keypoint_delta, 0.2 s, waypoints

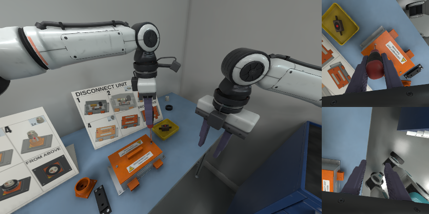R 159 312 217, 0 100 0, 64 0 -76, 42. L -45 268 314, -2 100 -1, 12 0 -99, 29. Base. Camera 1340, 0 57 82, 100 0 0

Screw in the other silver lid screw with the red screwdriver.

R500500500 L499500500508500530496500466 B500500500
